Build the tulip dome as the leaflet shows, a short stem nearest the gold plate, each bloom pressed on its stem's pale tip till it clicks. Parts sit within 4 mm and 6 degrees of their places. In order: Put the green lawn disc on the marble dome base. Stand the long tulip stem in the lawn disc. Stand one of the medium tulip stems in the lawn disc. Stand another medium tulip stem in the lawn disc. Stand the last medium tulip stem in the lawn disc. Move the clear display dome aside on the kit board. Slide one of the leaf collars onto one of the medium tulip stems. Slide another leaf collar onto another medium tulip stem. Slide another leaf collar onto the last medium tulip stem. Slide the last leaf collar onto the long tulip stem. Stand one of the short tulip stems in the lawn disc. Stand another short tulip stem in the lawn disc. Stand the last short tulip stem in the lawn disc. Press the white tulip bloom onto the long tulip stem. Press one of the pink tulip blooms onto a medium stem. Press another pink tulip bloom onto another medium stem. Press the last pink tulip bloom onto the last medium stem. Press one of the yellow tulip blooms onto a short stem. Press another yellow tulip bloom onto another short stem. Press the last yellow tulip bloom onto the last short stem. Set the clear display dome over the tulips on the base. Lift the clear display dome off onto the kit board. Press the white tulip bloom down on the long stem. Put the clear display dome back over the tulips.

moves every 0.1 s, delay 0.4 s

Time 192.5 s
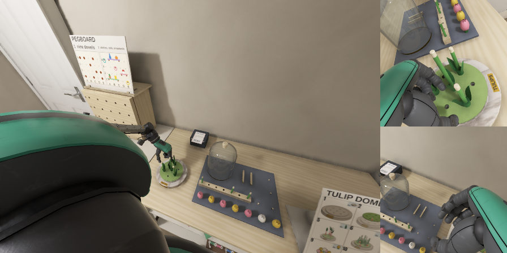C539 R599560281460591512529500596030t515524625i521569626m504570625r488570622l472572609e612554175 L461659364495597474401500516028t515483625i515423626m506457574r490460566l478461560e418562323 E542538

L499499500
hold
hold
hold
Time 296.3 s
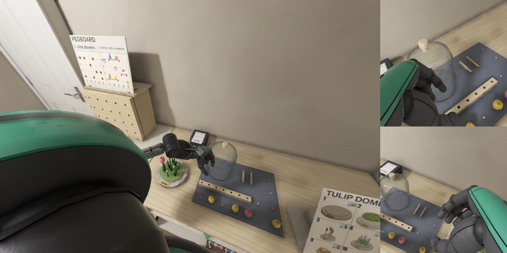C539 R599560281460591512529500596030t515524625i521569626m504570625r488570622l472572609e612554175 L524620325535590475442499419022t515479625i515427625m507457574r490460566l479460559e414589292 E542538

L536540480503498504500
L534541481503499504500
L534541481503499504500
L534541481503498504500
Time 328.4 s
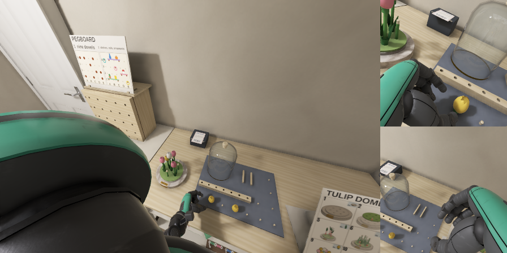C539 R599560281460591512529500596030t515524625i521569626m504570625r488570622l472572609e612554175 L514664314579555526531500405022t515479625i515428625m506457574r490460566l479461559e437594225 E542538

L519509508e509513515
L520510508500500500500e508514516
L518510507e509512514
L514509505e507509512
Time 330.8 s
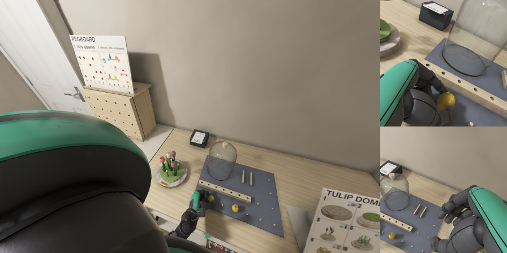C539 R599560281460591512529500596030t515524625i521569626m504570625r488570622l472572609e612554175 L524669318580555526531500405009t515470624i516434625m507456570r490460562l479461557e442600232 E542538

L500488500m500500497r500499498l500499498e502495491
L496482501500498500500e501492487
L489482503500496500500e497492488
L478485507500491500500m500499498r499499499l500499498e488493494
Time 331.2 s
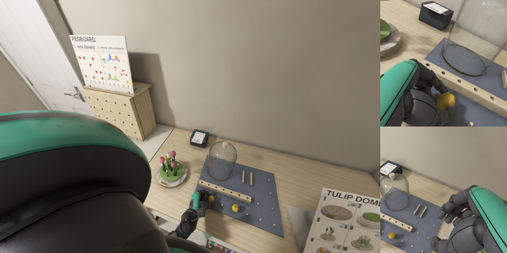C539 R599560281460591512529500596030t515524625i521569626m504570625r488570622l472572609e612554175 L524669318580555526531500405009t515470624i516435625m507456566r491460559l479460554e442600232 E542538

L465487512500487500500e476493502
L455488516500483500500e468493508
L451488517501482499500t502489497r500499499e466492513
L451488517501481499500e467493515
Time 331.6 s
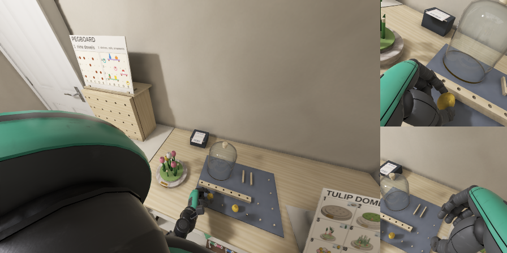C539 R599560281460591512529500596030t515524625i521569626m504570625r488570622l472572609e611554175 L520662320578555531537500407009t515470624i516435625m507456564r490459557l478459552e441597228 E542538

L452487517500481500500e468492517
L452488517500481500500e470493520
L452488517500481500500e471492522
L452488518501480500500e476492520
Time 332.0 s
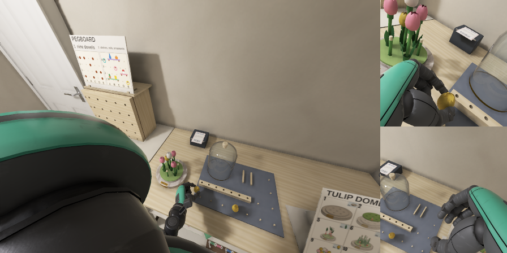C539 R599560281460591512529500596030t515524625i521569626m504570625r488570622l472572609e612554175 L501657326569554548558500418010t515470624i516435625m507455563r490458556l478458551e428594232 E542538

L452488518500480500500e480492518
L453488518500481500500e488493509
L454488518500481500500e495496500
L460490515500483501500
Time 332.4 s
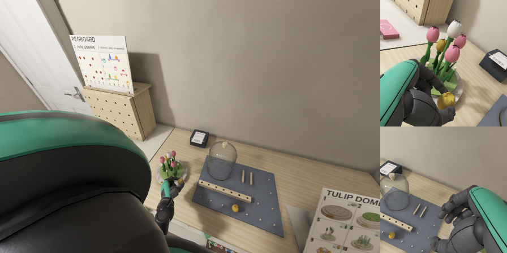C539 R599560281460591512529500596030t515524625i521569626m504570625r488570622l472572609e612554175 L481653334554554564577500436010t516470624i516435625m507455563r490458556l478458551e416590239 E542538

L470492511501487501500
L482494507501493500500
L492497503500497500500
L498499501
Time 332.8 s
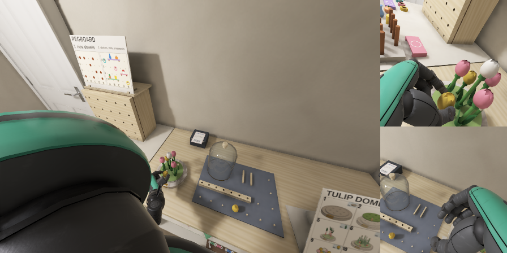C539 R599560281460591512529500596030t515524625i521569626m504570625r488570622l472572609e612554175 L462649341536555575590500457010t516470624i516435625m507455563r490458556l478458551e413588241 E542538

hold
L500500500
hold
L502500502
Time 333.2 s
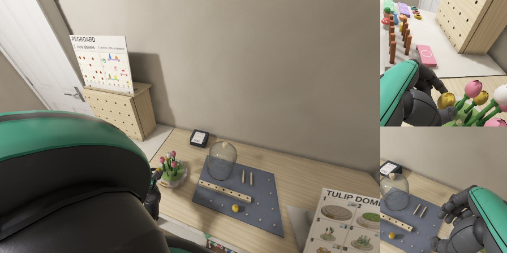C539 R599560281460591512529500596030t515524625i521569626m504570625r488570622l472572609e612554175 L457647342531555578593500463010t516470624i516435625m507455563r490458556l478458551e413588240 E542538

L504500503
L506500503
L505501503
L505501503
L505500503
L505500503
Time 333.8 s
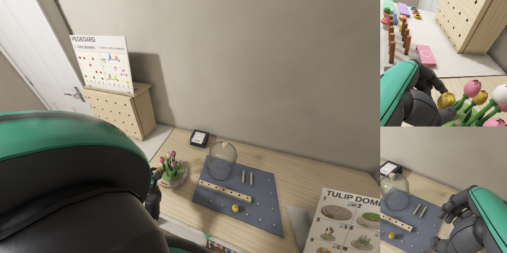C539 R599560281460591512529500596030t515524625i521569626m504570625r488570622l472572609e612554175 L458647343531555578593500463010t516470624i516435625m507455563r490458556l478458551e414589241 E542538

L505500504
L505500504
L505500503
L505500503
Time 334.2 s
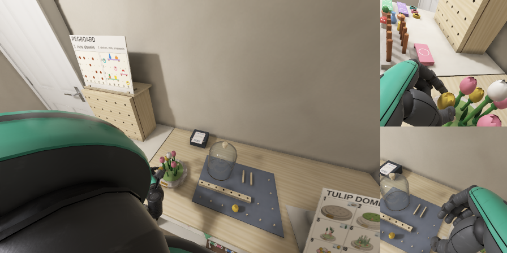C539 R599560281460591512529500596030t515524625i521569626m504570625r488570622l472572609e612554175 L460647344531555578593500463010t516470624i516435625m507455563r490458556l478458551e416591242 E542538

L505500503
L505500503
L505500503
L505500503
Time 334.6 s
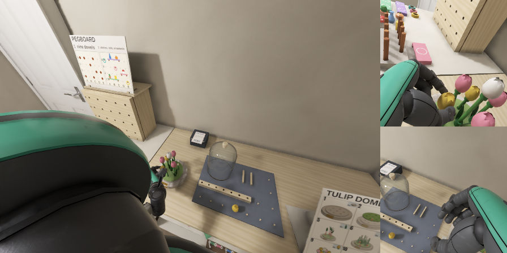C539 R599560281460591512529500596030t515524625i521569626m504570625r488570622l472572609e612554175 L462648346531555578593500463010t516470624i516435625m507455563r490458556l478458551e417593243 E542538

L505501503
L504502503
L504502503
L502503502
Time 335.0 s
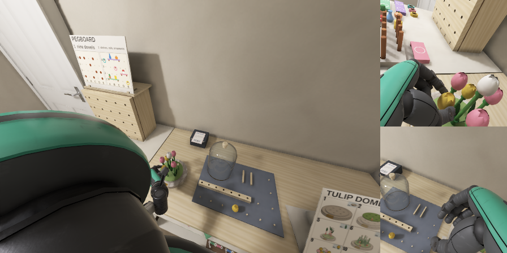C539 R599560281460591512529500596030t515524625i521569626m504570625r488570622l472572609e612554175 L464648347531555578593500463010t516470624i516435625m507455563r490458556l478458551e418594244 E542538

L501504501
L500505500
L500505500
hold
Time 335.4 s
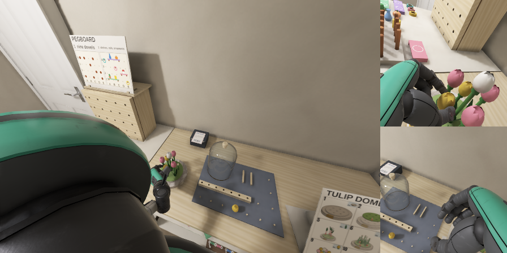C539 R599560281460591512529500596030t515524625i521569626m504570625r488570622l472572609e612554175 L466648348531555578593500463010t516470624i516435625m507455563r490458556l478458551e420596245 E542538

L500501500
hold
hold
L499503499t503482494i502518494m500500501l500500501
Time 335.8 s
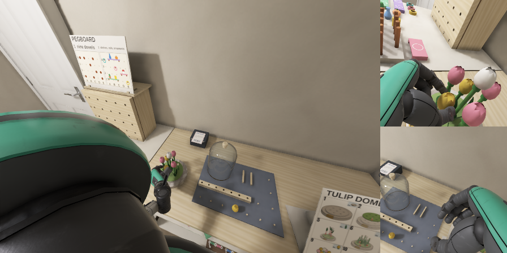C539 R599560281460591512529500596030t515524625i521569626m504570625r488570622l472572609e612554175 L466651348531555578593500463010t516470624i516435625m507455563r490458556l478458551e420596245 E542538

L499507499t504471489i504528489r500499501
L499510498t504470488i505529488r500499500
L499511497
L498513497m500500499
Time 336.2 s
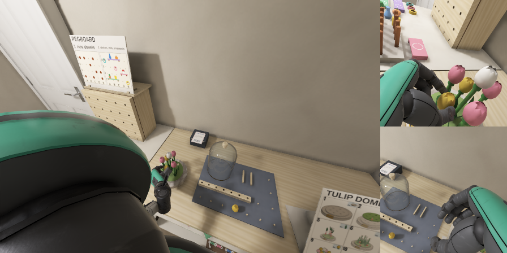C539 R599560281460591512529500596030t515524625i521569626m504570625r488570622l472572609e612554175 L466651348531555578593500463009t516470624i516435625m507455563r490458556l478458551e420596245 E542538

L498515497t500471488l500500499
L499515498t499470487
hold
hold
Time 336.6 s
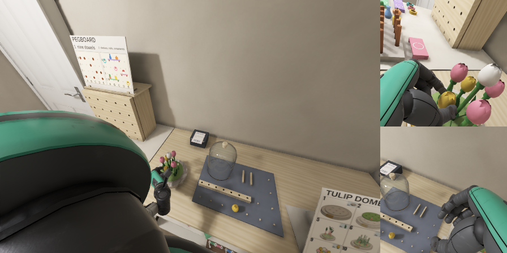C539 R599560281460591512529500596030t515524625i521569626m504570625r488570622l472572609e611554176 L465652348531553579593501463008t520469624i515435625m507455563r490457556l478458552e421596246 E542538

hold
L501505500t495476491i504524491
L502500501t495480493i504520493
L502499502t495483495i503517495
Lt497486496i503515496
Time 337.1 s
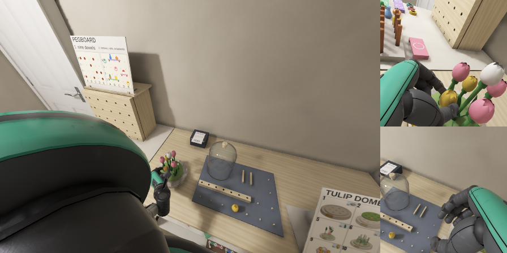C539 R599560281460591512529500596030t515524625i521569626m504570625r488570622l472572609e611554176 L465653348531553579593501463008t523468624i515435625m507455563r490457556l478458551e421597246 E542538

Lt498487496i502513496
Lt499488496i501512497
Lt499488497i501511497
Lt500489497
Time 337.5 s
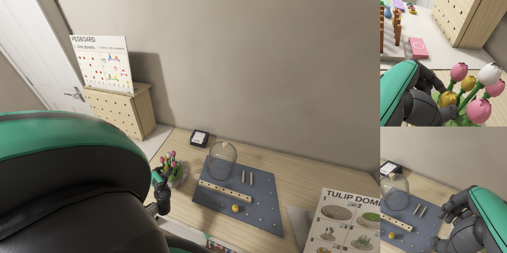C539 R599560281460591512529500596030t515524625i521569626m504570625r488570622l472572609e612554175 L466652348531554578593500463009t519469624i516434625m507455563r490457556l478458551e421596245 E542538

Lt500494499i501505499
L500501500t500499500i501500500
L500500500t500501500i500499500
Lt500501500i500499500
Lt500502500i500498500
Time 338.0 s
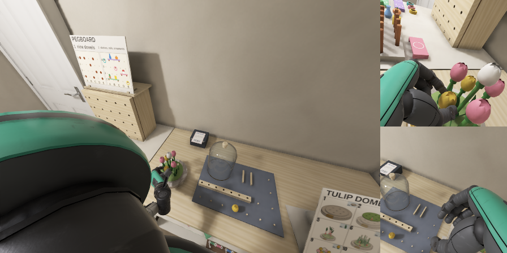C539 R599560281460591512529500596030t515524625i521569626m504570625r488570622l472572609e612554175 L466652348531554578593500463010t519470624i516434625m507455563r490457556l478458551e421596245 E542538

Lt500503500i500497500
Lt500504500i500496500
Lt499505500i500498500m500501503r500501502l500501501
Lt497504500i499500500m500501506r500502504l501503503
Lr500501503l500501504
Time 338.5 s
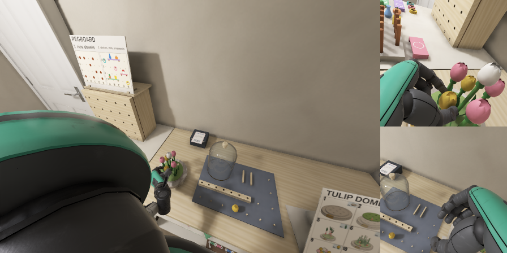C539 R599560281460591512529500596030t515524625i521569626m504570625r488570622l472572609e612554175 L466652348531555578593500463014t519472625i516431625m507455563r490457556l478458551e421596245 E542538

L500499499t497501500i499500500m500500506r500501506l501501503
L496493494m500500506r500501505l501500506
L494488488t499502500i500498500r500501505
L496488484498502501500t499502500e486486491
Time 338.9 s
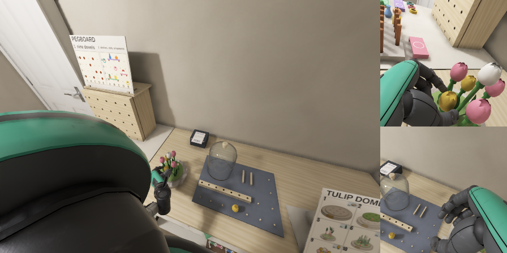C539 R599560281460591512529500596030t515524625i521569626m504570625r488570622l472572609e612554175 L466652348531555578593500463019t517477625i515429625m507457567r490459559l478461553e421596245 E542538

L502491482496506502500m500500502r500500502
L509495478492511504500
L515498474489514505500
L518499472488515507500
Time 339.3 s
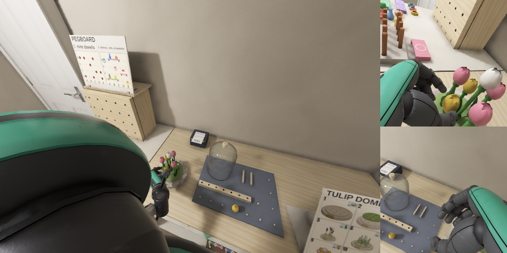C539 R599560281460591512529500596030t515524625i521569626m504570625r488570622l472572609e611554175 L464649344531556577593500462021t516478625i515428625m507457573r490460565l479461559e418593242 E542538

L519498472489516507500
L520498474489516508500
L522499476489516509500
L525499480490516510500
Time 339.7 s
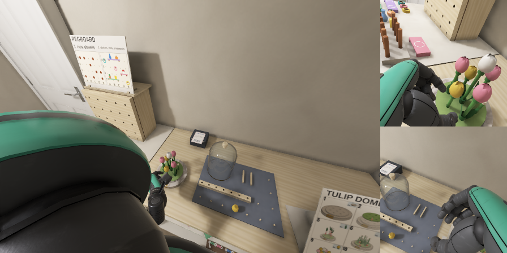C539 R599560281460591512529500596030t515524625i521569626m504570625r488570622l472572609e612554175 L470648334539567563585500447022t515479625i515427625m507457574r490460566l479461559e411587241 E542538

L528499482490516510500
L531498485491516510500
L532499487491516510500
L534499488492516511500
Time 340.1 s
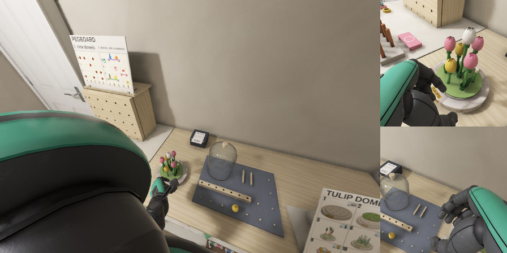C539 R599560281460591512529500596030t515524625i521569626m504570625r488570622l472572609e612554175 L479648323542580543571501430022t515479625i515427625m507457574r490460566l479461559e407584244 E542538

L534499488492516512500
L535499488493516512500
L535499488494516512500
L535499488495516513500
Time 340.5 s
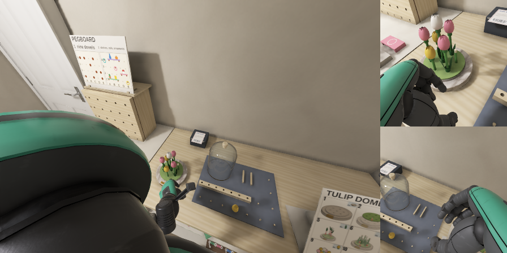C539 R599560281460591512529500596030t515524625i521569626m504570625r488570622l472572609e612554175 L491648317537590524554500416022t515479625i515427625m507457574r490460566l479461559e410590250 E542538

L535499488495515513500
L535499488496515513500
L535499488496516513500
L535499487497516514500
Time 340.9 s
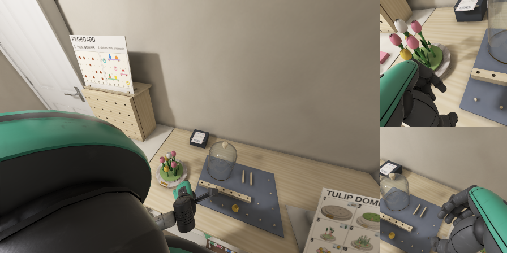C539 R599560281460591512529500596030t515524625i521569626m504570625r488570622l472572609e612554175 L505648312524597510534501406022t515479625i515427625m507457574r490460566l479461559e420599257 E542538

L536500487498516514500
L536500488499516513500
L535501490500516513500
L535503491500515513500
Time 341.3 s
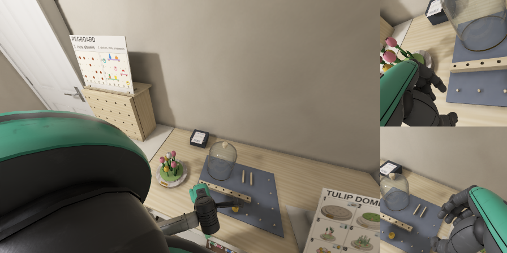C539 R599560281460591512529500596030t515524625i521569626m504570625r488570622l472572609e611554175 L518648306507600501513500401022t515479625i515427625m507457574r490460566l479461559e434607263 E542538

L535505493501515514500
L535507498502516513500
L534509502503516513500e537500517
L534512505503516513500
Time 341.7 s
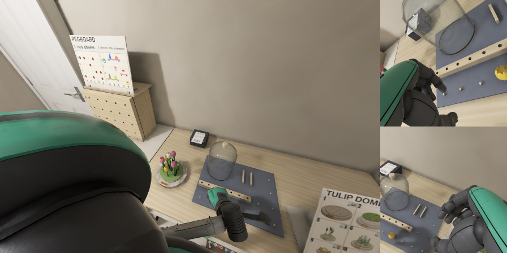C539 R599560281460591512529500596030t515524625i521569626m504570625r488570622l472572609e611554175 L532648302488599501491500400022t515479625i515427625m507457574r490460566l479461559e450611267 E542538

L534513506504515513500
L533513507504515512500
L532513506505515511500
L526511505504513508500e526492513
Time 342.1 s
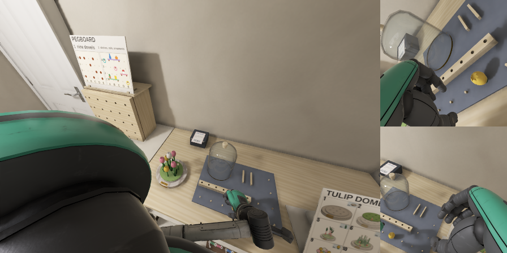C539 R599560281460591512529500596030t515524625i521569626m504570625r488570622l472572609e611554175 L545652302470595510470500405022t515479625i515427625m507457574r490460566l479461559e466611273 E542538

L518507503504509505500e518492515
L508503503502504502500e509495512
hold
L500500500
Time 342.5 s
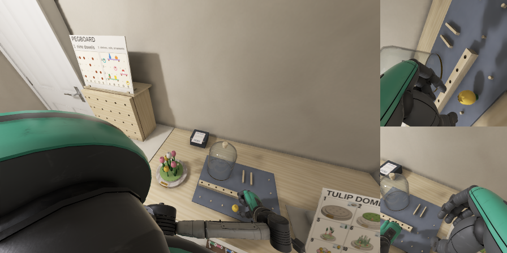C539 R599560281460591512529500596030t515524625i521569626m504570625r488570622l472572609e611554175 L557657305459588523451500413022t515479625i515427625m507457574r490460566l479461559e479608277 E542538

hold
L500500500500500500500
L500500500
hold
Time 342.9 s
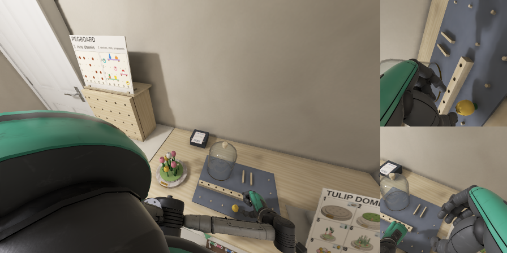C539 R599560281460591512529500596030t515524625i521569626m504570625r488570622l472572609e612554175 L559658306458587526448500415022t515479625i515427625m507457574r490460566l479461559e482607280 E542538

L498503500
L495511501500501500500
L491518502
L489522503
L489521504
L491518504
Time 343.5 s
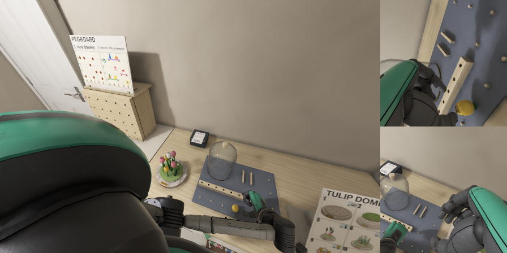C539 R599560281460591512529500596030t515524625i521569626m504570625r488570622l472572609e611554175 L559658306458587526448500415022t515479625i515427625m507457574r490460566l479461559e481607280 E542538

L494512503
hold
L499501501
hold
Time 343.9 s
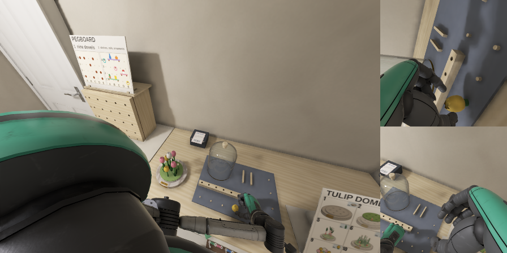C539 R599560281460591512529500596030t515524625i521569626m504570625r488570622l472572609e611554175 L555667307458587526447500415022t515479625i515427625m507457574r490460566l479461559e478608280 E542538

Lt500494500i500505500
hold
Lt500494500i500505500
Lt500495500i500505500
Lt500495500i500505500
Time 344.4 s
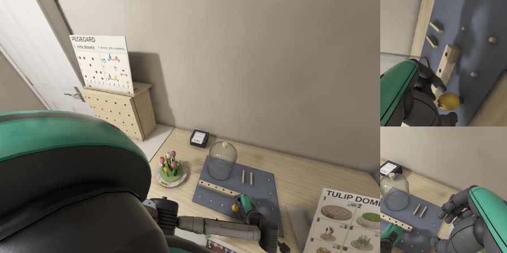C539 R599560281460591512529500596030t515524625i521569626m504570625r488570622l472572609e611554175 L554669308458587526447500415022t515479625i515427625m507457574r490460566l479461559e477608280 E542538

Lt500495500i500505500
Lt500497499i500503499
Lt501493498i501507498m500500498r500500498l500500499
Lt501489496i502511496m500500497r500500497l500500497
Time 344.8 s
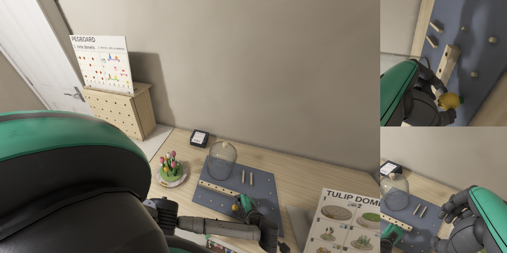C539 R599560281460591512529500596030t515524625i521569626m504570625r488570622l472572609e611554175 L554669308458587526447500415012t515472625i515433626m507457574r490460566l479461559e477608280 E542538

hold
Lt501488497i502512497m500500497r500500497
Lm500500497r500500497l501499498
Lm500500497l501499498
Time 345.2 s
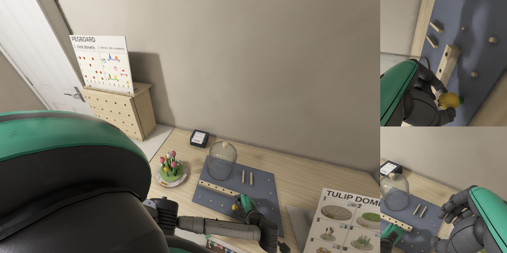C539 R599560281460591512529500596030t515524625i521569626m504570625r488570622l472572609e611554175 L554669308458587526447500415010t515471624i515435625m507457573r490460564l479461558e477608280 E542538

Lm500500497r500500497l501499498
Lm500500497l500500498
L500499500m500500497r500499497l500500498
L500491500
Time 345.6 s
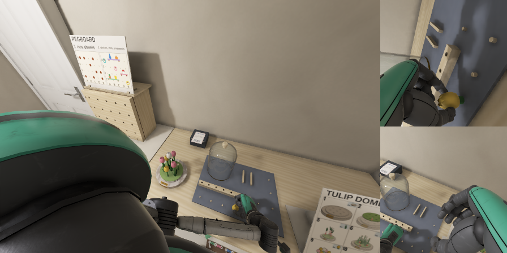C539 R599560281460591512529500596030t515524625i521569626m504570625r488570622l472572609e611554175 L554669308458587526447500415010t515470624i516435625m507457569r490460561l479460555e477608280 E542538

L499483501m500500497r499499498l500499498
L492480506500498500500
L483484513500495501500
L470487522500492501500m500499499r500499499l500499499e479501513
L461488530500489500500
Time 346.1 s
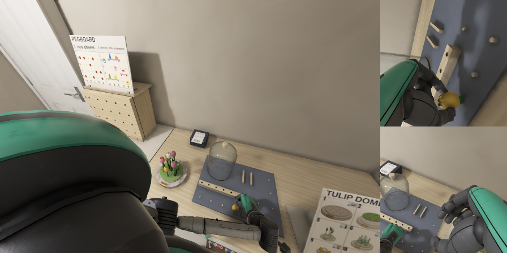C539 R599560281460591512529500596030t515524625i521569626m504570625r488570622l472572609e611554175 L554667308458587526447500415010t515470624i516435625m507457566r491459558l479460553e477608280 E542538

L455487535500487500500
L455487535500487500500e470502501
L455487534500487501500e473503492
L455488534500487501500e477504483
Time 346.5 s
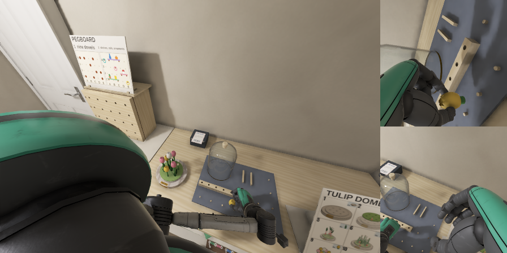C539 R599560281460591512529500596030t515524625i521569626m504570625r488570622l472572609e611554175 L545661314455586523454500411009t515470624i516435625m507456563r490458557l478458551e468609285 E542538

L455488534500487501500e480503485
L455488534501487500500e483502487
L454488535501487500500e485500491
L454488535501488501500e488500493
